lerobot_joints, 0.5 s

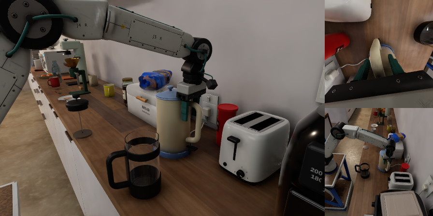R joints 7 30 76 4 75 -110, 902 -93 169, -2 6 -100, -98 -22 0, 52. Camera 439 -586 436, 54 77 -34, 81 -58 -2
{"j1.pos": 6.5, "j2.pos": 30.0, "j3.pos": 76.2, "j4.pos": 3.7, "j5.pos": 75.2, "j6.pos": -110.0, "grip.pos": 47}

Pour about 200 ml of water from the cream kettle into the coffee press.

{"j1.pos": 6.5, "j2.pos": 30.1, "j3.pos": 76.7, "j4.pos": 3.7, "j5.pos": 74.7, "j6.pos": -110.5, "grip.pos": 11}
